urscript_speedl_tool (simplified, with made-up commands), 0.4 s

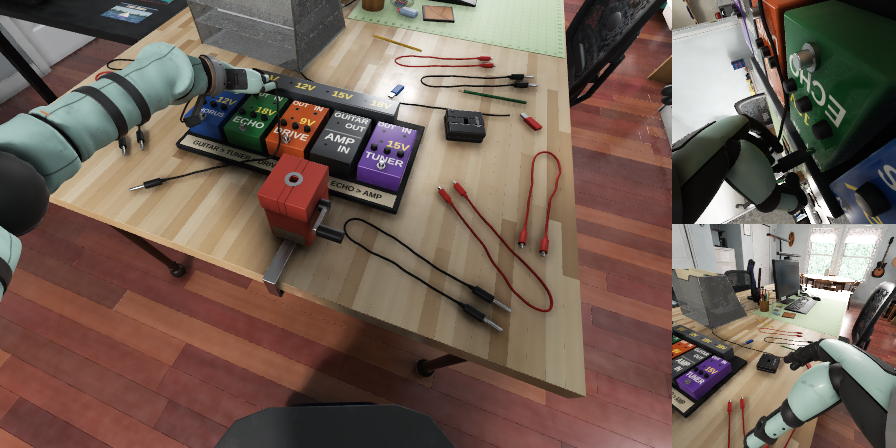R 364 202 256, -62 76 16, 25 0 97, 81, tips 13 -10 103, 18 89 104, 3 90 105. L -166 383 600, 1 52 85, -100 0 2, 18, tips 13 -19 91, 14 -61 91, 5 -38 60. Base. Head -1 44. Camera 473, 0 84 54, 100 0 0

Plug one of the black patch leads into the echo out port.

right: speedl(in_tool([0.000, 0.002, 0.001, 0.00, 0.00, 0.00]), a=5)
right: rq_move(0)
right: set_thumb([0.000, 0.000, 0.000])
right: set_index([0.000, 0.000, 0.000])
right: set_middle([0.000, 0.000, 0.000])
left: speedl(in_tool([0.001, 0.000, 0.001, 0.00, 0.00, 0.00]), a=5)
left: rq_move(201)
left: set_thumb([-0.005, -0.013, 0.000])
left: set_index([0.001, 0.001, 0.000])
left: set_middle([-0.003, 0.003, 0.006])
set_base([0.000, 0.000, -0.001])
set_head([0.00, 0.00])
